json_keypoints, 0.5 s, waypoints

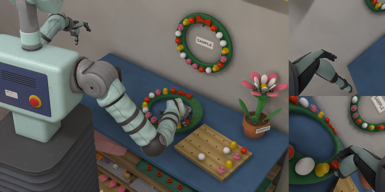R 447 -431 728, 10 -11 -99, 99 -12 11, 18, tips 7 22 104, 19 53 105, 5 54 105. L 570 147 970, 25 -5 -97, -95 16 -26, 81, tips 13 10 103, 18 -89 104, 3 -90 105. Base. Camera -930 -814 2021, 72 31 -63, 39 -92 0
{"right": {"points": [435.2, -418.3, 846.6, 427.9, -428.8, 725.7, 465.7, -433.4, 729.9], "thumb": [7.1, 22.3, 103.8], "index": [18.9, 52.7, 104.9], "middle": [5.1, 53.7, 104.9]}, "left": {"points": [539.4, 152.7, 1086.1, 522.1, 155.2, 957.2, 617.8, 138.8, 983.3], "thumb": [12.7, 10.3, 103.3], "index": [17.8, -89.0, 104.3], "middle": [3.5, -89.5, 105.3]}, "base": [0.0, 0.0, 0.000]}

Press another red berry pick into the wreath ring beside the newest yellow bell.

{"right": {"points": [431.3, -424.2, 866.4, 421.6, -434.8, 745.1, 466.8, -440.6, 750.6], "thumb": [5.8, 17.7, 103.4], "index": [17.5, 57.6, 104.8], "middle": [3.6, 58.6, 105.1]}, "left": {"points": [539.4, 152.0, 1086.2, 522.1, 154.6, 957.2, 617.9, 138.1, 983.3]}, "base": [0.0, 0.1, 0.000]}
